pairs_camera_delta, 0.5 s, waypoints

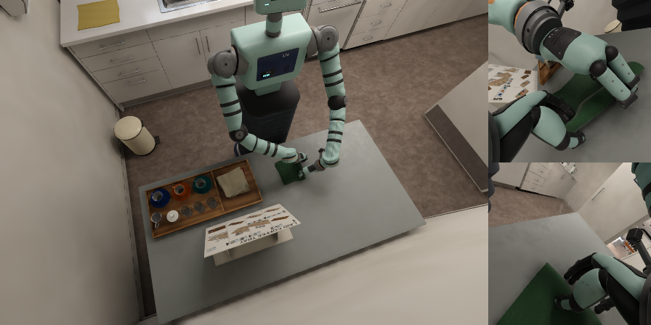R 321 -9 1313, 3 39 92, 95 -30 10, 29, tips 13 18 105, 18 60 105, 4 60 105. L 348 67 1280, 1 39 92, 95 -30 12, 29, tips 13 -19 104, 18 -60 106, 3 -61 106. Base. Camera 2066, -2 -40 -92

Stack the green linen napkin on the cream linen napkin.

R: position x=+1 y=+1 z=+4 rotation rx=-0.4 ry=-0.7 rz=+0.0 grip=+1 thumb thumb_x=+0 thumb_y=+0 thumb_z=+0 index index_x=+0 index_y=+0 index_z=+0 middle middle_x=+0 middle_y=+0 middle_z=+0 | L: position x=+0 y=+2 z=+5 rotation rx=+0.0 ry=+0.1 rz=+0.0 grip=+1 thumb thumb_x=+0 thumb_y=+0 thumb_z=+0 index index_x=+0 index_y=+0 index_z=+0 middle middle_x=+0 middle_y=+0 middle_z=+0 | base forward=+0 left=+0 turn_left=+0.0
